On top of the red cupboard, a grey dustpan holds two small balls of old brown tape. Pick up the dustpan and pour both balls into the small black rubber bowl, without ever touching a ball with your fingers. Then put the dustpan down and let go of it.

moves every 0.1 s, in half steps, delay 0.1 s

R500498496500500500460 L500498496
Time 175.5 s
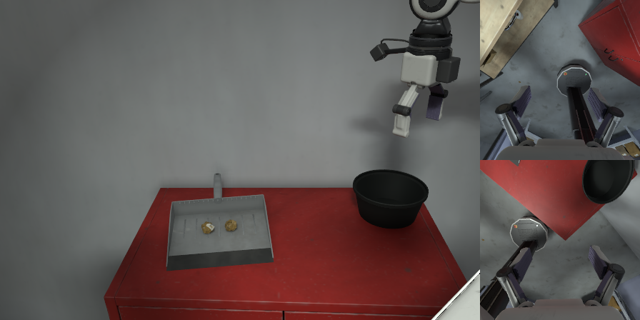C526 R576578422500600500578500563096e636498376 L413579333500600500578500563096e452477283

R489506502502502501460
R472518511502504501460
R453532521504508501460 L499500497
R438540527504512501500
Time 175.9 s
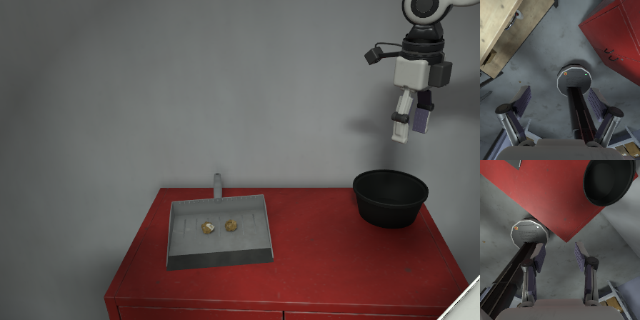C526 R571582424500600501580500560041e627493379 L413578333500600500578500563096e452477283

R427548534506514502500
R421554538507514503500
R418558539509514505500
R418558539509516505500
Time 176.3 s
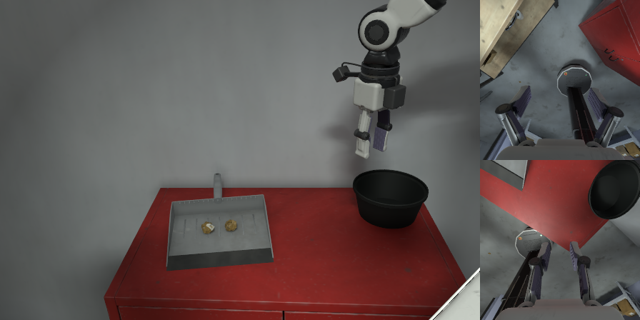C526 R555594432499600505585498552036e600489386 L412579333500600499578500563096e452477283

R418558539509516505500
R418560539509518505500
R420562540509518505500
R422562541509518504500
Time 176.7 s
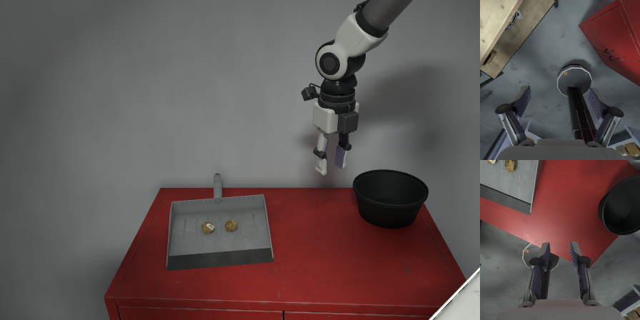C526 R541605440498600509590498543036e580494390 L413579333500600500578500563096e453477283

R422564541511520504500
R425566540510520506500
R427568538510522506500
R431570540510524506500
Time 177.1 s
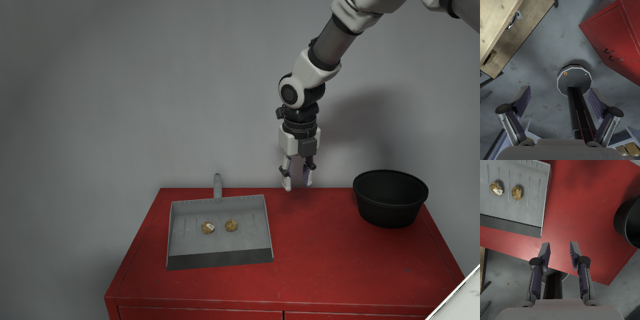C526 R525619449498599515596497529036e559506394 L412579333500600500578500563096e453476283

R439570536512526507500
R452566531512526507500
R467554524511522504500
R483540515509518504500
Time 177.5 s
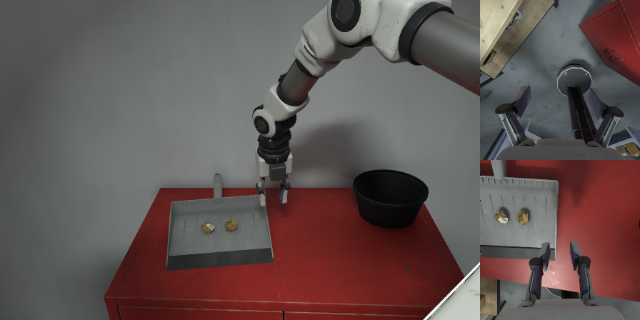C526 R513633456499598522599499512036e545523396 L412579333500600500578500563096e453476283

R493524506507512503500
R499508502
hold
hold
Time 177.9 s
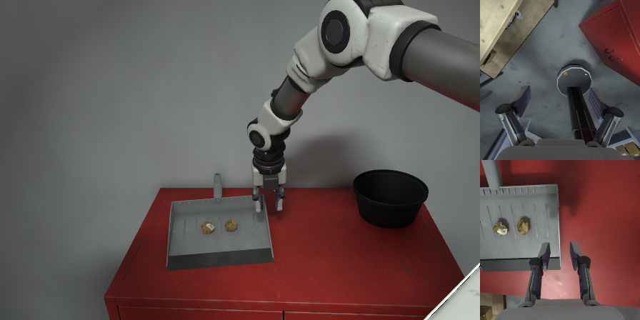C526 R511638458499597526600500505036e542530396 L413579333500600500578500563096e453476283

hold
hold
R501498496
R502496494
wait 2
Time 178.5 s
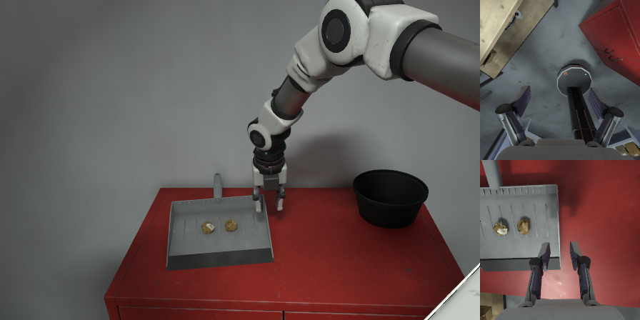C526 R511638458499597526600500505036e542530396 L412579333500600500578500563096e453476283

hold
R500514500
R498532506
R498546510
R498550512
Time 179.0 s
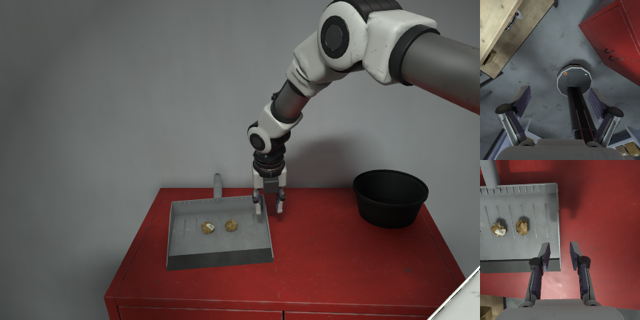C526 R511642459499597526600500505036e541536397 L413579333500600500578500563096e453476283

R499550508
R500542506
R500530504
R500520504
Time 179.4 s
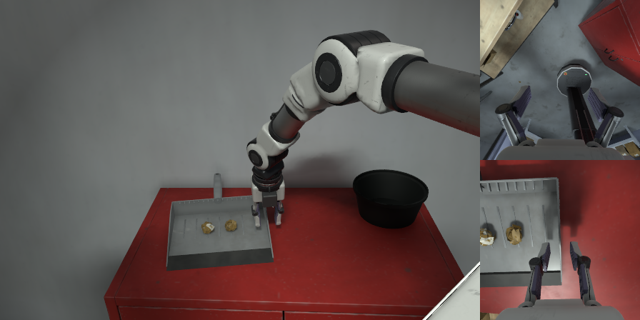C526 R510652462499597525600500505036e541546397 L412579333500600500578500563096e453476283

R502510501
hold
hold
R501498496502500501464
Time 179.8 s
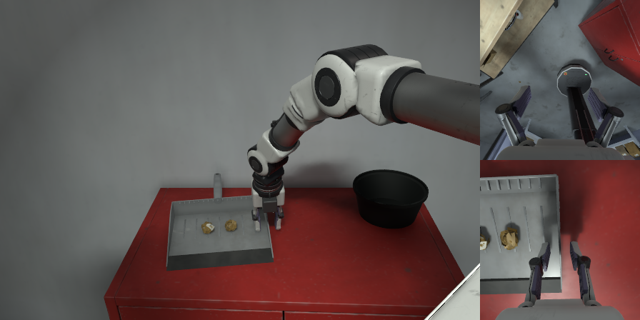C526 R511655462499597526600500505036e541548397 L413579333500600500578500563096e453476283

hold
R501498496500500500500
hold
hold
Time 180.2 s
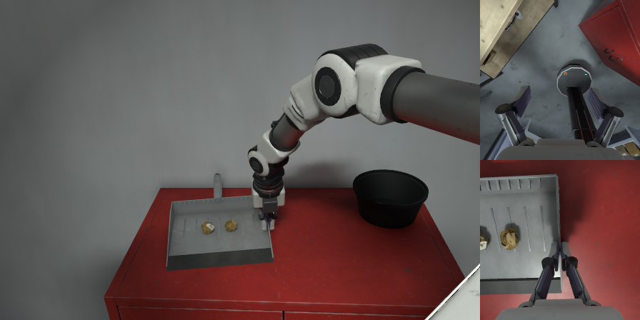C526 R511655462499597526600500505003e541548397 L413579333500600500578500563096e453476283

hold
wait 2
R503496497500494500500
R508496497500486500500
R510494497500478500500
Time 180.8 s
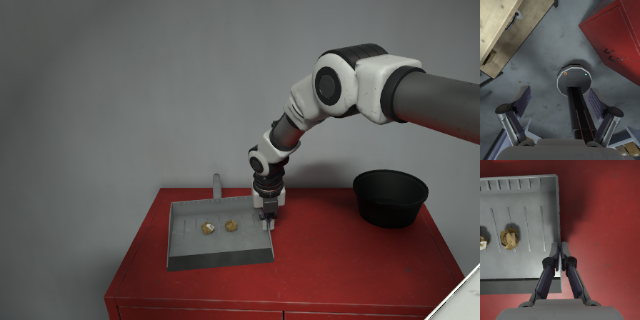C526 R511655462498597526600500507003e541548397 L412579333500600500578500563096e453476283

R512494496500474500500
R512494496500470500500
R515496495500468500500
R516496498502466501500
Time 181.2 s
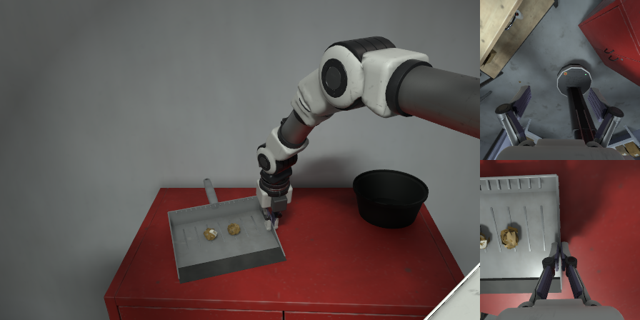C526 R513654462493597525596500527003e543546399 L413579333500600500578500563096e453476283

R517496496500466500500
R514496497500466500500
R515496495500464500500
R515496495502466501500
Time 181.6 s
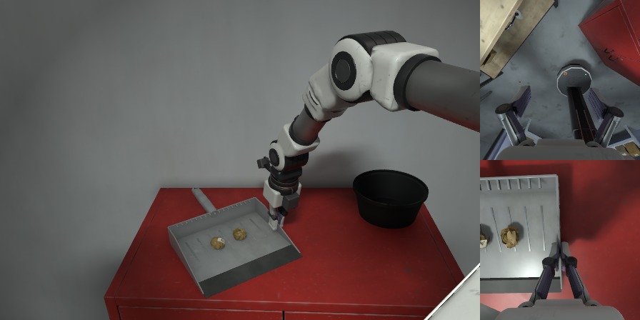C526 R516654462487597522587500549003e547544400 L413579333500600500578500563096e453476283

R517496496502466501500
R516496498500466500500
R515498495500464500500
R515498495500464500500
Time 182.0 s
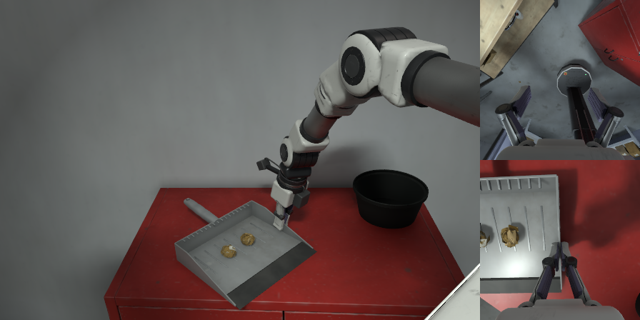C526 R519654462482597519572500570003e551543402 L413579333500600500578500563096e453476283

R515498495500466500500
R515496495500466500500
R517496496500466500500
R517496496502464501500
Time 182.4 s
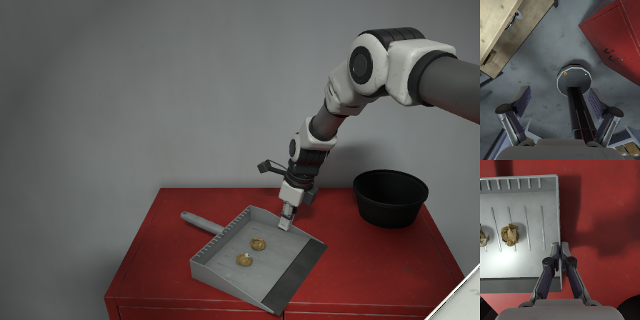C526 R522654462478597513552500585003e555544403 L413579333500600500578500563096e453476283

R515496495502466501500
R515496495500466500500
R514498497500466500500
R515498495500466500500
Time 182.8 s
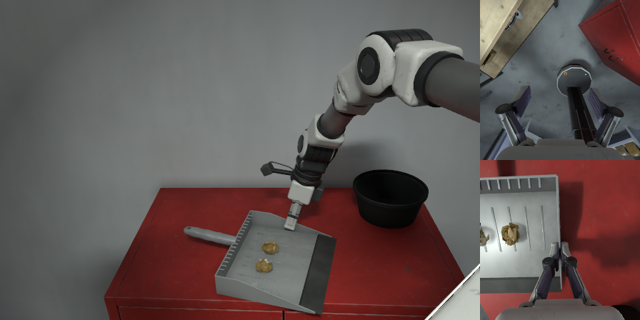C526 R526654461475597507526500597003e559545405 L413579333500600500578500563096e453476283

R515498495500466500500
R515498495500468500500
R515498495500472500500
R510498495502478501500
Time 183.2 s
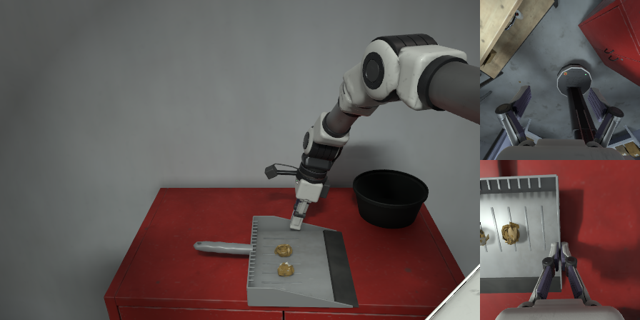C526 R528654461474597501506500600003e561547405 L413579333500600500578500563096e453476283

R508498497502484501530
R503498497500490500500
hold
R500498496
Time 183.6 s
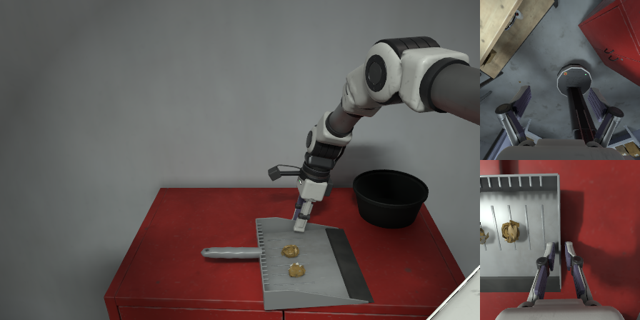C526 R529654461474597499495500600036e562548406 L413579333500600500578500563096e453476283

R501494496
R503476493501500498500
R502456490502500494500
R492438477501500485500
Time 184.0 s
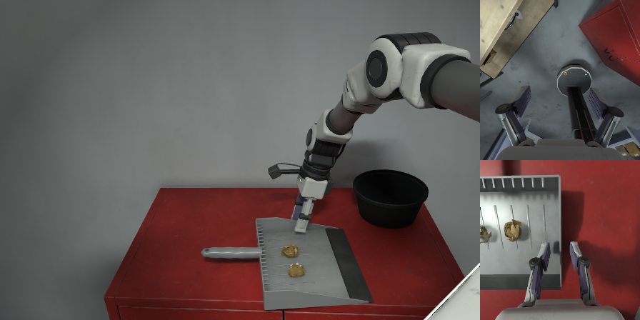C526 R530652461475597499495500600036e562546406 L413579333500600500578500563096e453476283

R476432463500500477524
R456442449501500468500
R440456440502500462500
R430472437501500460500
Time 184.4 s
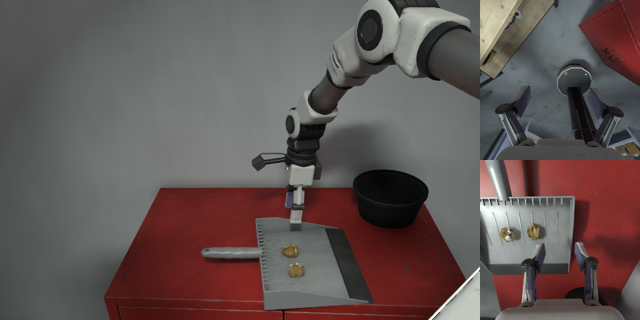C526 R522639452495600500495499600060e552530400 L413578333500600500578500563096e452477283

R428482436501500460500
R426492435501500460500
R426496435502500462500
R432502437500500466500
